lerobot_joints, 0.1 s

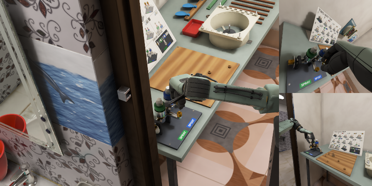R joints -105 1 112 -47 -100 67, 126 445 135, 16 7 -98, 90 39 18, 10, tips 19 41 149, 31 70 150, 9 70 150, -13 49 75. Torso joints 789. Camera -1084 283 1347, 71 18 -68, 15 -98 -10
{"j1.pos": -104.5, "j2.pos": 1.2, "j3.pos": 112.1, "j4.pos": -47.4, "j5.pos": -99.6, "j6.pos": 66.9, "grip.pos": 8, "thumb_x.pos": 19.1, "thumb_y.pos": 40.9, "thumb_z.pos": 149.0, "index_x.pos": 31.0, "index_y.pos": 69.5, "index_z.pos": 150.0, "middle_x.pos": 8.6, "middle_y.pos": 69.7, "middle_z.pos": 150.3, "ring_x.pos": -13.2, "ring_y.pos": 49.5, "ring_z.pos": 74.7, "t1.pos": 788.7}

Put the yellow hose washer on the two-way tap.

{"j1.pos": -104.8, "j2.pos": 0.4, "j3.pos": 109.2, "j4.pos": -47.0, "j5.pos": -97.2, "j6.pos": 69.9, "grip.pos": 0, "thumb_x.pos": 19.3, "thumb_y.pos": 46.1, "thumb_z.pos": 147.7, "index_x.pos": 30.5, "index_y.pos": 67.4, "index_z.pos": 149.3, "middle_x.pos": 8.5, "middle_y.pos": 67.5, "middle_z.pos": 149.4, "ring_x.pos": -13.2, "ring_y.pos": 49.5, "ring_z.pos": 74.6, "t1.pos": 788.8}
